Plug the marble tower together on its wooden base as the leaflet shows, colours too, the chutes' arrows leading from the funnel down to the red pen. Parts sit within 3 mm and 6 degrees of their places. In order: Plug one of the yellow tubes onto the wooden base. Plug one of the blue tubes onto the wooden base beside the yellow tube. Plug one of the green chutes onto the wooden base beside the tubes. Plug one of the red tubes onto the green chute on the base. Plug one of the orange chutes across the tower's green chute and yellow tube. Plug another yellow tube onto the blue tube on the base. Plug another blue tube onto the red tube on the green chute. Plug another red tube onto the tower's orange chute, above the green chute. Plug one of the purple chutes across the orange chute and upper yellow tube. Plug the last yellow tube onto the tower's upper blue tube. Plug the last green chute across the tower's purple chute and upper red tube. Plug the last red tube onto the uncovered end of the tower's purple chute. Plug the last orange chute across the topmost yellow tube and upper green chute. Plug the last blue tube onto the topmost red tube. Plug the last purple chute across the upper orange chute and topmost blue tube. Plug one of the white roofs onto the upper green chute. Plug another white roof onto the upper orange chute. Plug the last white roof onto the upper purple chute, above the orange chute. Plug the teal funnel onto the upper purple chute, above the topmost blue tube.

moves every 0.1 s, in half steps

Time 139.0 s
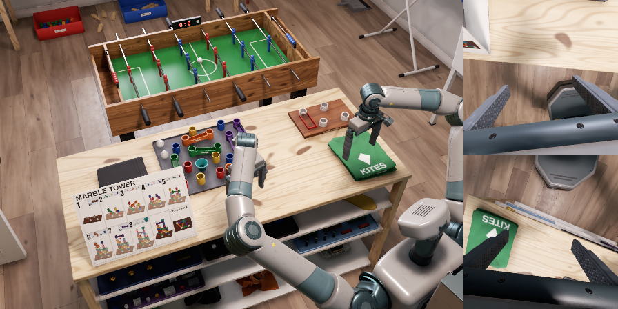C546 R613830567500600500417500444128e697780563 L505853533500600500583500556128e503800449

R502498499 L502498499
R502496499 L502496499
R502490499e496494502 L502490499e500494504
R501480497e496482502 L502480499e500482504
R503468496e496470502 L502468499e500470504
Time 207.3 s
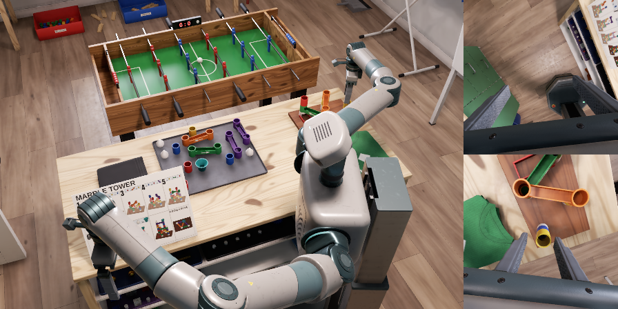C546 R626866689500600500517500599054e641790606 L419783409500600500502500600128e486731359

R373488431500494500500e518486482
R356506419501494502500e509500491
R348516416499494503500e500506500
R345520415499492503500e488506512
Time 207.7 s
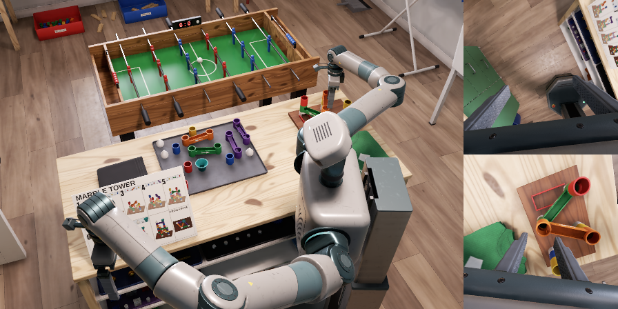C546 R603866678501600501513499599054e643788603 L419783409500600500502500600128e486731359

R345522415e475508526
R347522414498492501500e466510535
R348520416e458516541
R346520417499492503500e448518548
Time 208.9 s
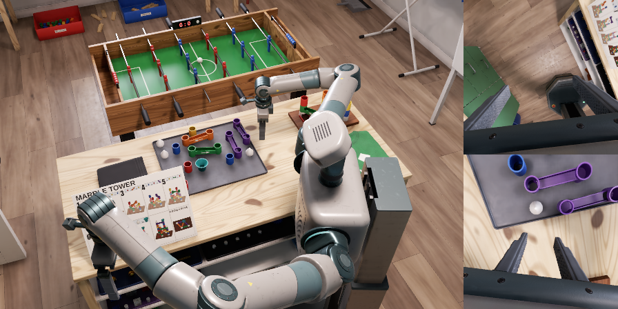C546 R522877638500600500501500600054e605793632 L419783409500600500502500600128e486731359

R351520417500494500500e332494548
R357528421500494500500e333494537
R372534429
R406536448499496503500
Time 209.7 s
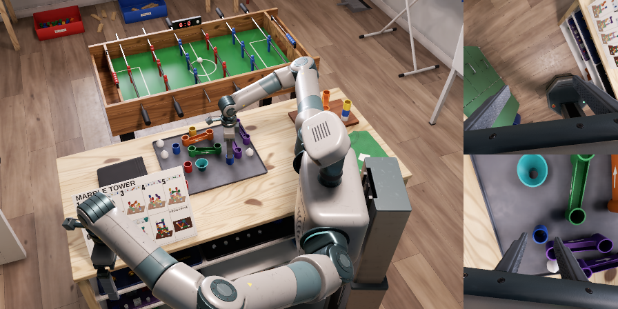C546 R488887622500600500497500600054e567791641 L419783409500600500502500600128e487730358

hold
hold
R501510497
R502526499
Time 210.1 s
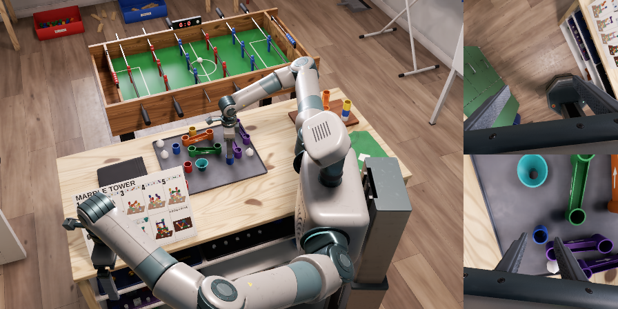C546 R488888622500600500497500600054e567791641 L419783409500600500502500600128e487730359

R502548499
R502560499
R502558499
R501546497
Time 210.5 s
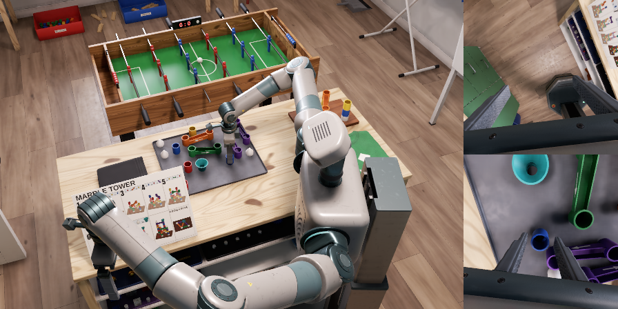C546 R488897622500600500497500600054e562791641 L419783409500600500502500600128e486730359

R504528498
R501514497501500502460
R502504499501500502460
R502500499500500500463
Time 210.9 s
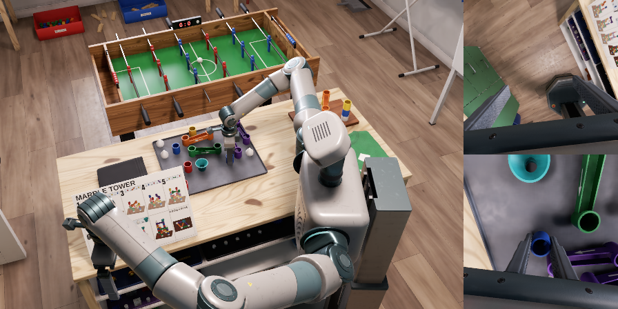C546 R488901622500600500497500600034e560792641 L419783409500600500502500600128e487730359

hold
R502496499
R502482499
R502464499
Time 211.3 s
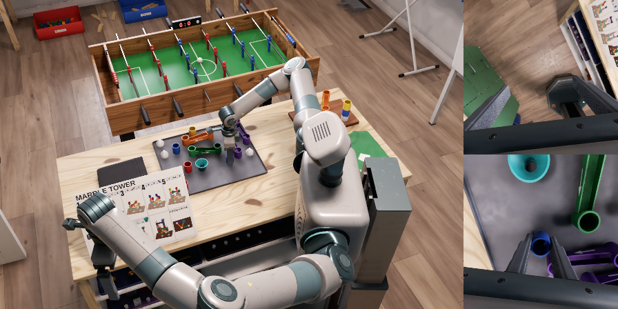C546 R488901622500600500497500600034e561792641 L419783409500600500502500600128e486730359

R502432499
R507410501
R527402518
R551410540e587504496
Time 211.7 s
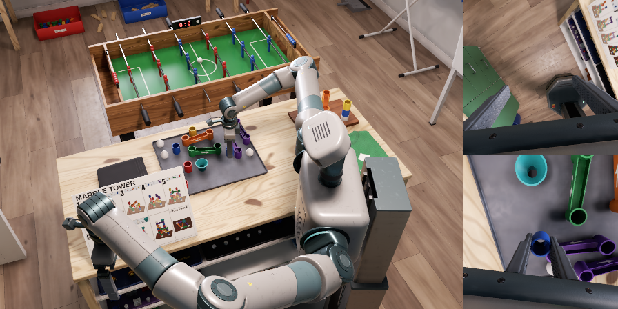C546 R489888623500600500497500600034e568791641 L419783409500600500502500600128e487730359

R581426570e613512490
R602442591e627512483
R618456605e630512475
R622464610e621506470
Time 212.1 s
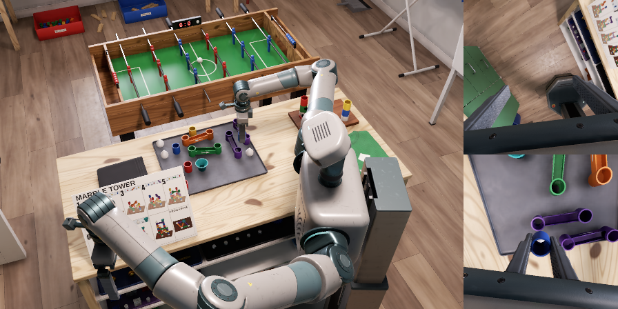C546 R505877637499600499496501600034e589793637 L419783409500600500502500600128e486731359

R622468610502500499500e610506466
R621472608e601504464
R621470608e585504465
R622470610e573500467
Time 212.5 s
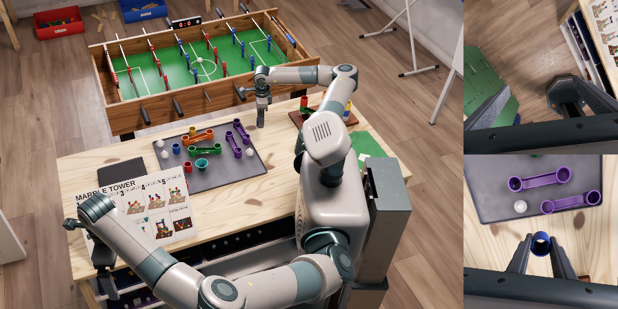C546 R526872655499600499496501600034e608794630 L419783409500600500502500600128e486731359

R624470609e563494469 Le497502504
R624470609e550490475
R624470609e542494477
R620468610e530492483
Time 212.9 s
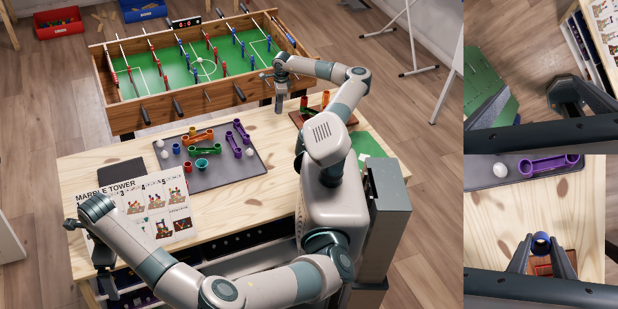C546 R548867673499600499496501600034e618793625 L419783409500600500502500600128e486731359

R620470609e519490489
R621474608e507492496
R614480602e498492501
R603492592e485498510
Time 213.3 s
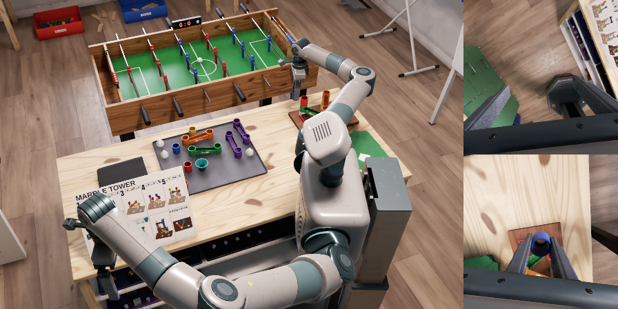C546 R569863691499600499496501600034e620792623 L419783409500600500502500600128e486731359

R575508568
R545516543
R522516518
hold
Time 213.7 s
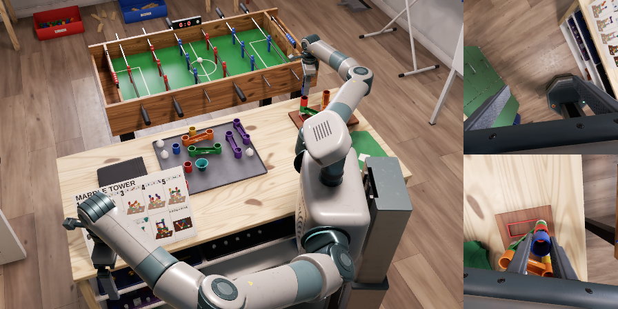C546 R580865701500600499496501600034e618792625 L419783409500600500502500600128e486730359

R502500499
hold
hold
R499514498
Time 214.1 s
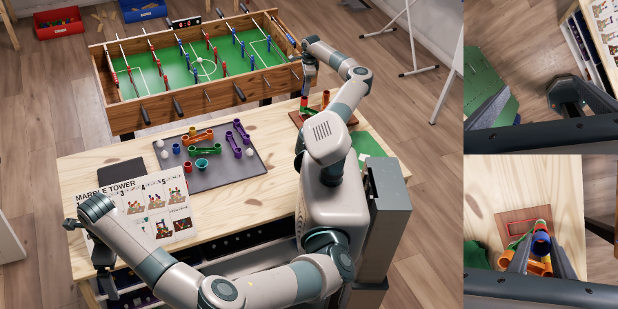C546 R580865701500600500496500600034e618792625 L419783409500600500502500600128e486730359

R499526498
R499532498
R501530497
R501522497
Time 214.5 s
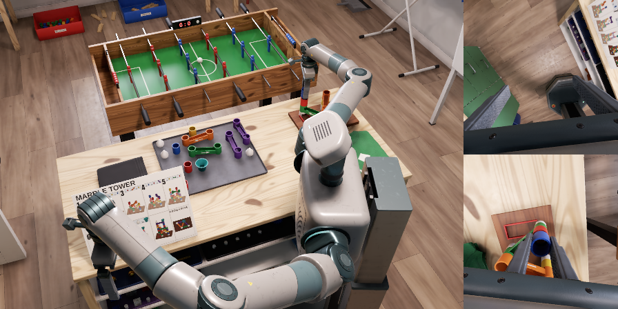C546 R579870701500600500496500600034e617794625 L419783409500600500502500600128e486730359

R503518496
hold
hold
hold
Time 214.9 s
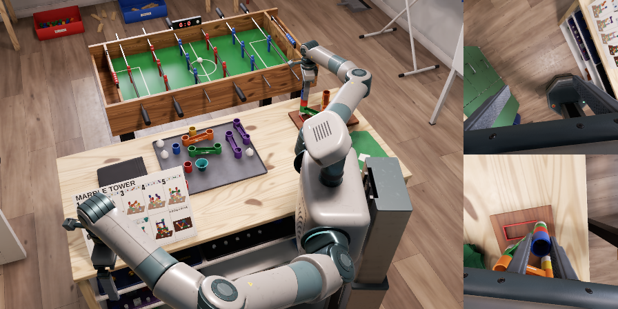C546 R579872700500600500496500600034e617795625 L419783409500600500502500600128e486730359

hold
R502502499500500500520
R502500499
R502498499
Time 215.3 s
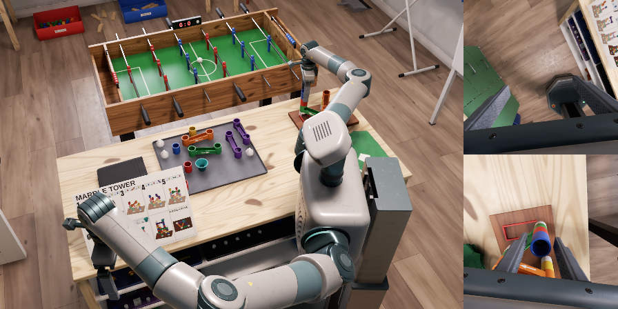C546 R579873701500600500496500600054e617795625 L419783409500600500502500600128e486730359

R502490499
R503480496
R503464496e504492498
R501436497e501484502
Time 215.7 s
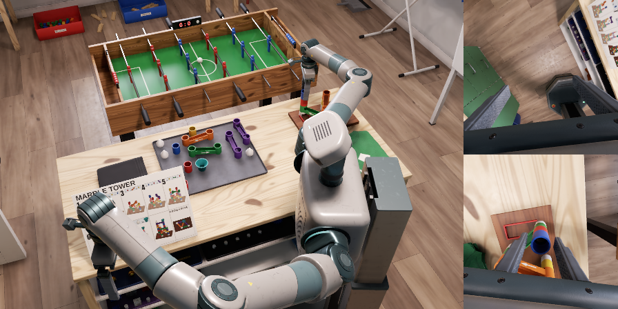C546 R579869701500600500496500600054e618794625 L419783409500600500502500600128e486730359

R497414495
R478414482
R453432463
R417464438
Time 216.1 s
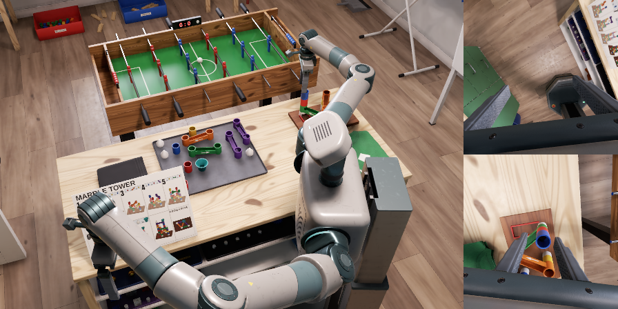C546 R574856697500600501496499600054e619789624 L419783409500600500502500600128e486731359

R390490420e491500504
R372512406e484510508
R366522403e470512517
R365526401e458508523
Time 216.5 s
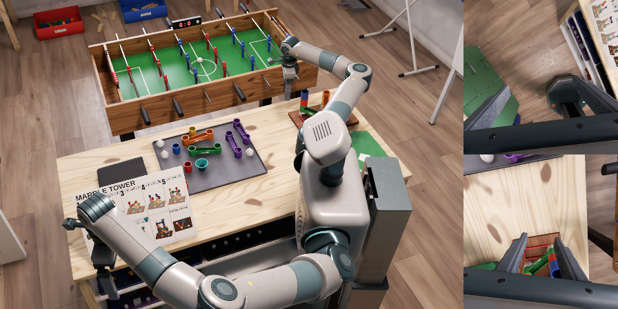C546 R552858683501600501496499600054e617789626 L419783409500600500502500600128e486730359

R364528399e448510525
R364528399e439506530
R362528400e425506532
R365530401e416502534
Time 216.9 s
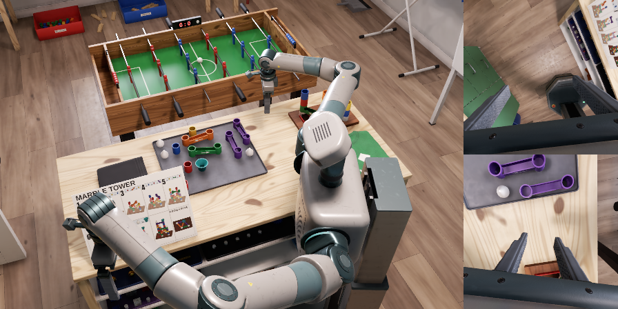C546 R528863667501600501497499600054e607790631 L419783409500600500502500600128e486731359

R363526402e403504534
R366528403e398502532
R365528401
R365528401
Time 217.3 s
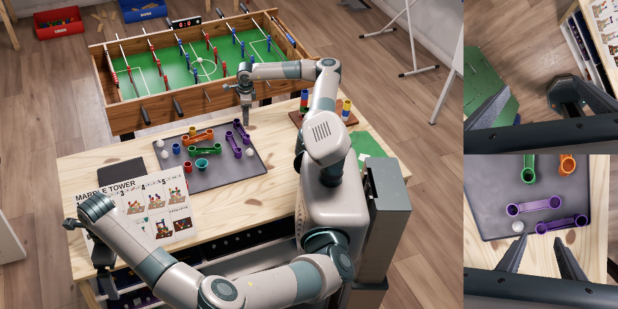C546 R504868651501600501497499600054e590790637 L419783409500600500502500600128e486731359

R367528400
R365526401
R366526403
R366526403
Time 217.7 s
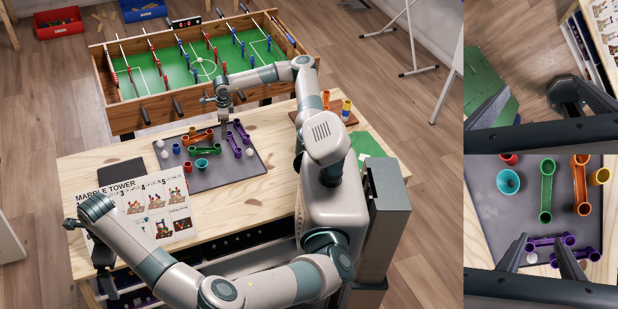C546 R480873635501600500497500600054e566789641 L419783409500600500502500600128e486731359

R368528402
R367528400
R368530402e342504468
R373534408e351504459
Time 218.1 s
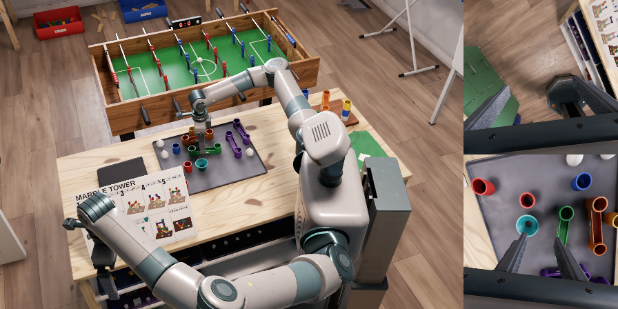C546 R456879619501600500497500600054e539790638 L419783409500600500502500600128e487730359

R387540419
R420542441
R453538463
R483524484
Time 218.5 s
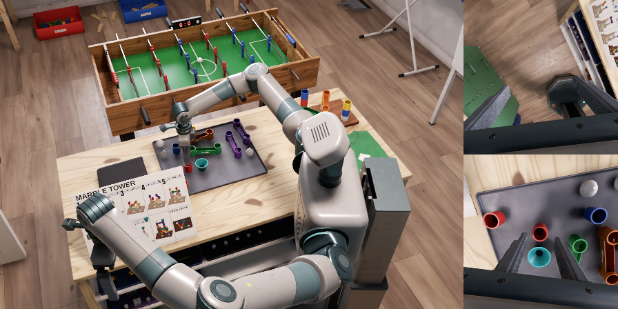C546 R442887610501600500497500600054e520792632 L419783409500600500502500600128e487730359

hold
hold
R502498499
hold
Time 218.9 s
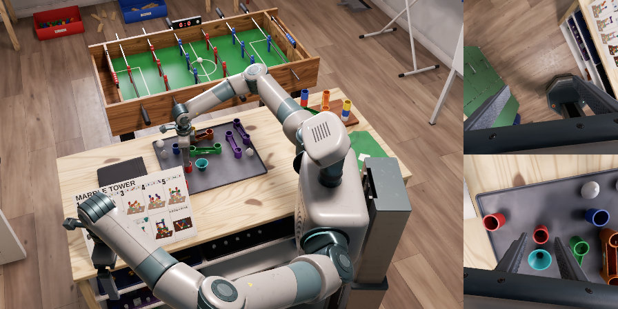C546 R441887610500600500496500600054e519793632 L419783409500600500502500600128e487730358

R502500499
R502510499
R502524499
R502546499
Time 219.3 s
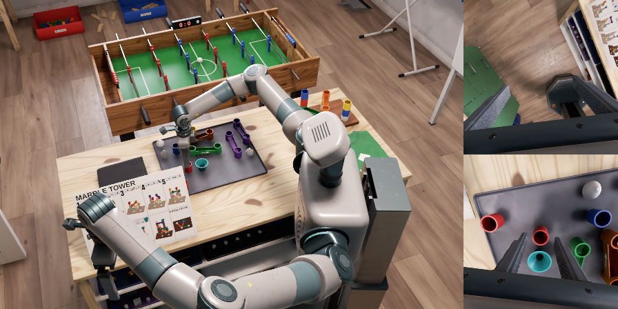C546 R441890610500600500496500600054e519793632 L419783409500600500502500600128e487730359

R501560497
R502560499
R501546497
R502528499
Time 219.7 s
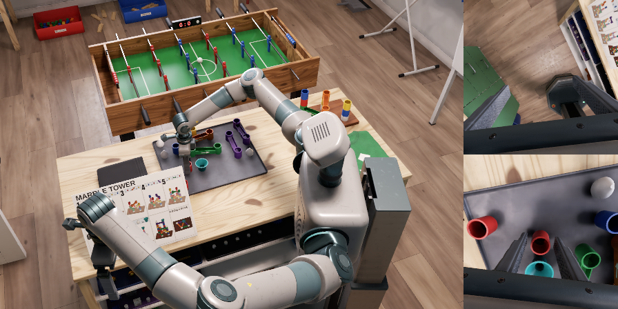C546 R441900610500600500496500600054e517797630 L419783409500600500502500600128e487730359

R502512499501500502460
R504504498500500500460
R503498496500500500460
hold
R502496499
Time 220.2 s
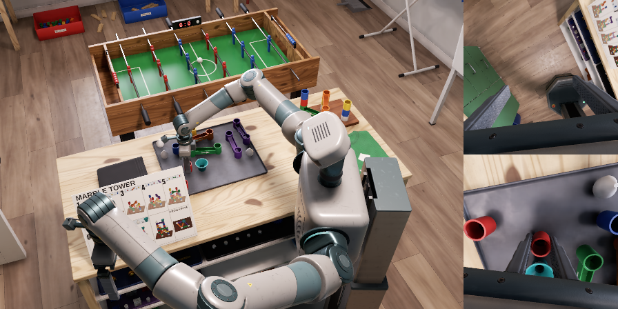C546 R441901610500600500496500600034e516798630 L419783409500600500502500600128e487730358

R502482499
R502462499
R504428498
R511404504e522460514
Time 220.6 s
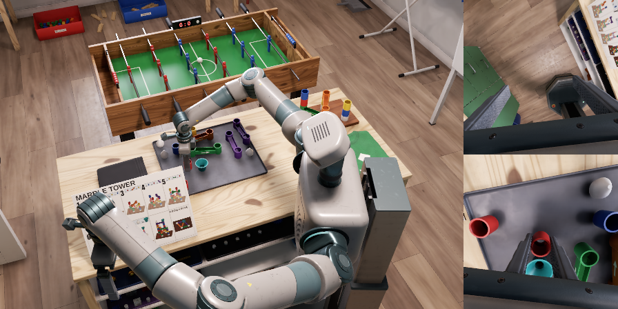C546 R441896610500600500496500600034e518796631 L419783409500600500502500600128e487730359

R536394514
R566402530
R602422546
R629442560
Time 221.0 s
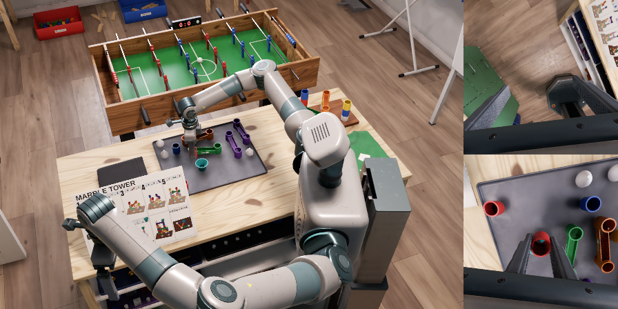C546 R450880614500600500496500600034e531790636 L419783409500600500502500600128e487731359

R644462568
R650472570
R650478570
R650478570
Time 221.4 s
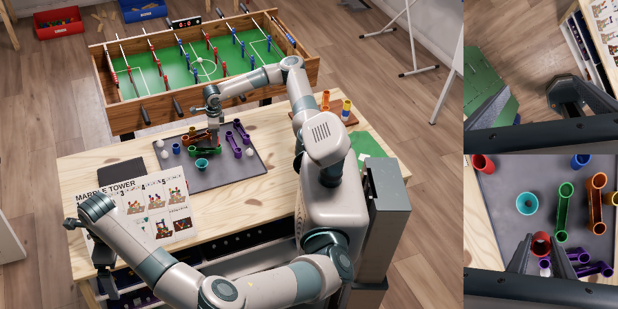C546 R476874625499600500496500600034e558790641 L419783409500600500502500600128e487731359

R650478570
R650476570e655504485
R651478569e655506476
R651478569e651506467
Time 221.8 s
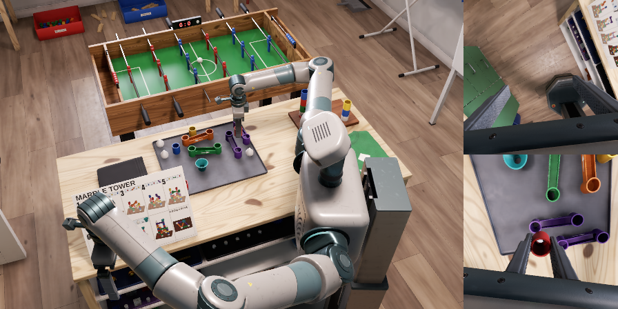C546 R501870637500600500496500600034e586790638 L419783409500600500502500600128e486731359

R650480567e638504459
R650478570e633498453
R647476569e626498448
R650478570e617496443
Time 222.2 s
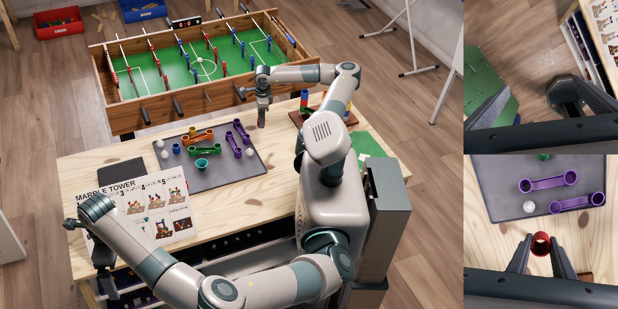C546 R527867648500600500496500600034e610791629 L419783409500600500502500600128e486731359

R650476570e605494442
R650476570e595490443
R650478570e584492444 Le498500501
R649478568e576490445
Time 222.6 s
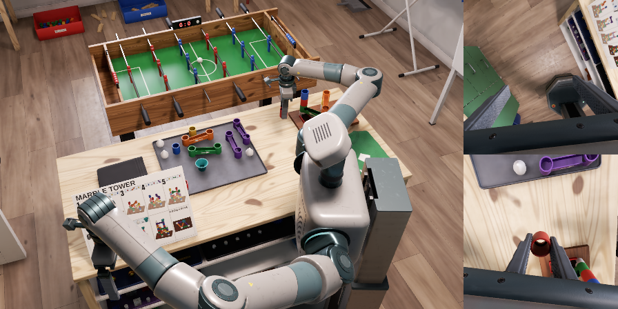C546 R553863660500600500496500600034e628790618 L419784409500600500502500600128e486731359

R650476570e562490450
R651480569e555488453
R650478570e543490461
R647484569e535492467
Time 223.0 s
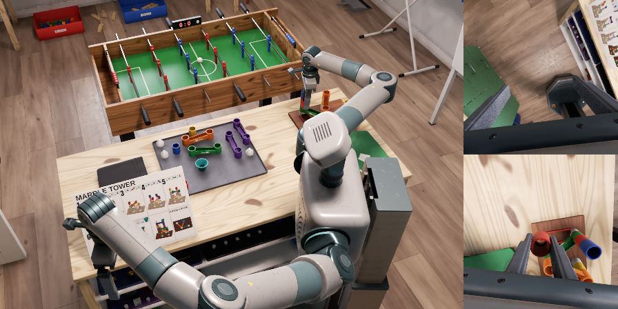C546 R579860671500600500496500600034e638788609 L419783409500600500502500600128e486731359

R635500563e523502478
R617516554e514510487
R582530536
R545534520
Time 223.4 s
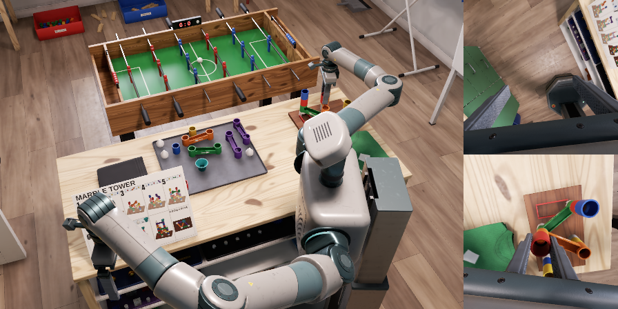C546 R601862680500600499496501600034e641789606 L419783409500600500502500600128e486731359

R517526507
hold
hold
hold
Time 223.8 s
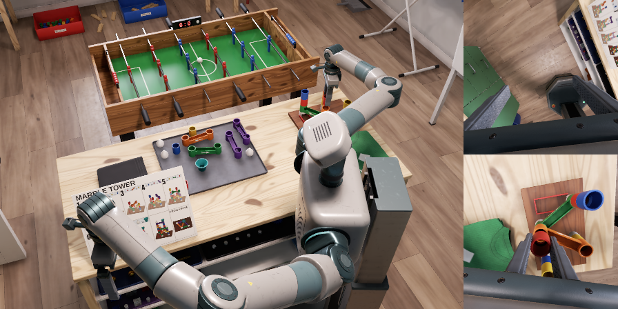C546 R603865681500600500496500600034e641791606 L419783409500600500502500600128e486731359

hold
R502514499
R502528499501500502500
R502534499
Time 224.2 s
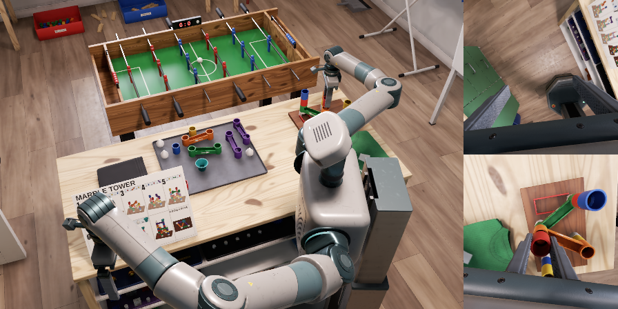C546 R603868681500600500496500600034e641792606 L419783409500600500502500600128e486731359

R502530499
R501522497
R501518497
hold
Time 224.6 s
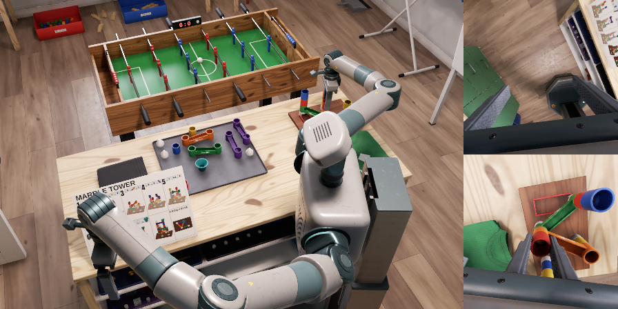C546 R603872681500600500496500600034e641794606 L419783409500600500502500600128e486731359

hold
R502504499
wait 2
R502502499500500500520
hold
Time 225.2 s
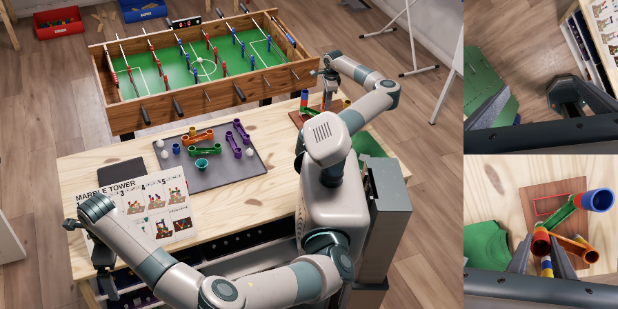C546 R603872681500600500496500600042e641794606 L419783409500600500502500600128e486731359

R502498499
R501492497
R503480496e503498496
R503466496e502492499
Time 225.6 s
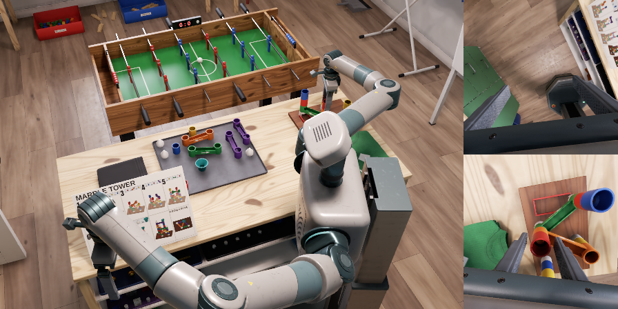C546 R602872681500600500496500600054e641794606 L419783409500600500502500600128e486731359

R502436499e502478499
R497416499500502500500
R477416493500508500500
R450438489498518501500
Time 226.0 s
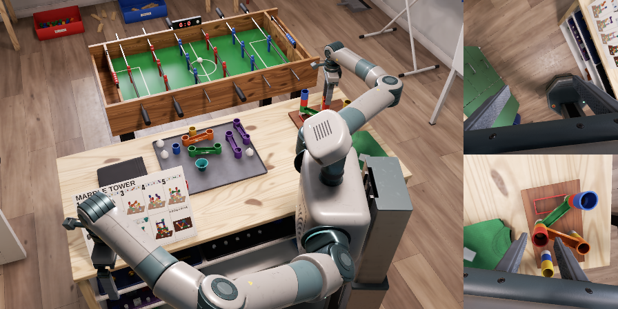C546 R602860681500600500498500600054e641789606 L419783409500600500502500600128e486730359

R409470482498532501500
R376500478498544501489e456502542
R354524473500552500500e447512550
R346538472500554500500e435520554
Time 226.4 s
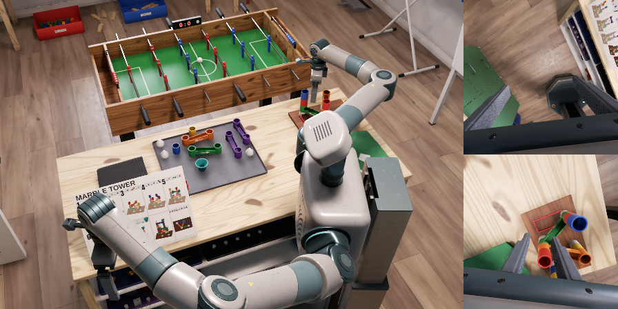C546 R582858679500600500521500598043e635787612 L419784409500600500502500600128e486731359

R346542471501554502500e428518557 Le500502500
R346544471501556502500e421522556
R346544471501556502500e407516561
R344544471501556502500e396514562
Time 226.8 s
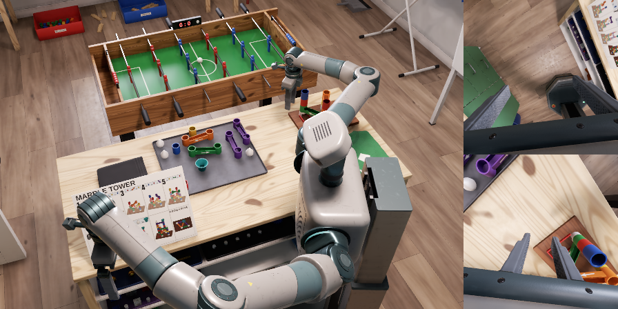C546 R555866675500600500551500586043e622790622 L419783409500600500502500600128e486731359

R344544471501556502500e390514558
R344544471501556502500e386512553
R344544471501556502500e375508550
R348546472501554502500e366506545
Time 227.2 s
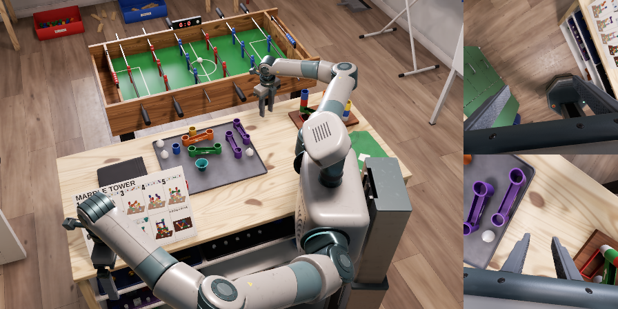C546 R528874671500600500577500564043e602792633 L419783409500600500502500600128e486731359

R356548474501550502500e369502537
R373554477501544502500
R412552483501532502500
R447542488501520502500
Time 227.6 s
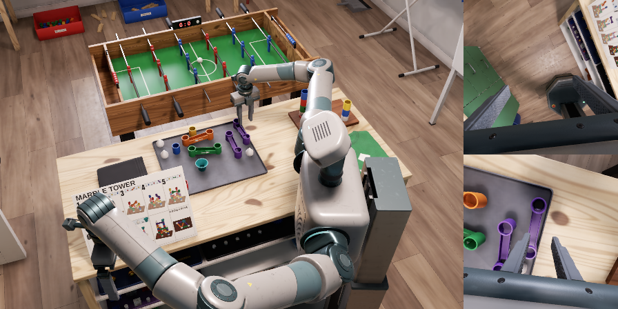C546 R505884668501600500591499541043e581792639 L419784409500600500502500600128e486731358

R479526494
hold
hold
hold
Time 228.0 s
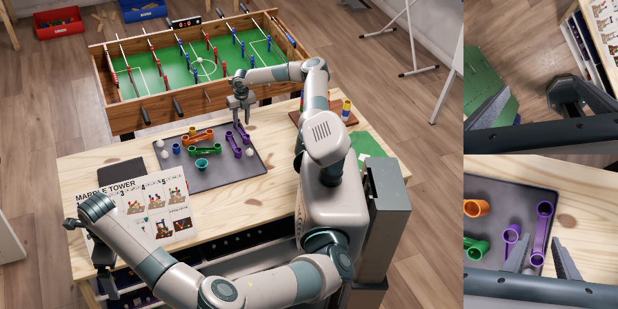C546 R502887668500600500593500538043e578792640 L419783409500600500502500600128e486731358

hold
R502510499
R502526499
R504548498
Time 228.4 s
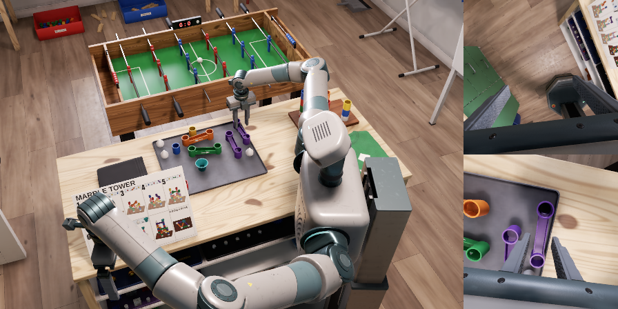C546 R502889668500600500593500538043e577792640 L419783409500600500502500600128e486731358

R503562496
R501560497
R502548499
R502528499
